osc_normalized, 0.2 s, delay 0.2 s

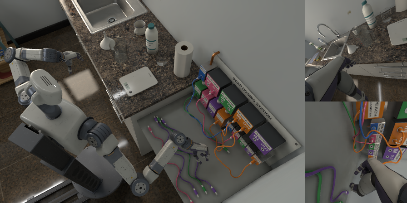R 273 -735 66, -49 -59 -65, 77 -64 0, 16, tips 15 25 124, 15 68 125, 6 43 75, -10 40 67, -21 39 60. L 402 199 272, 0 0 -100, -100 0 0, 96, tips 15 12 123, 21 -106 124, 4 -106 125, -13 -107 122, -28 -104 102. Base. Camera -152 -688 1375, 42 26 -87, 47 -88 -4

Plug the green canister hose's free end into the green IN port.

[-0.013, -0.041, -0.008, 0.167, -0.154, -0.034, 0.62, 0.000, 0.000, 0.000, 0.000, 0.000, 0.000, 0.000, 0.000, 0.000, 0.000, 0.000, 0.000, 0.000, 0.000, 0.000, 0.000, 0.000, 0.000, 0.000, 0.000, 0.000, -1.00, 0.000, 0.000, 0.000, 0.000, 0.000, 0.000, 0.000, 0.000, 0.000, 0.000, 0.000, 0.000, 0.000, 0.000, 0.000, 0.000, 0.000, 0.000]
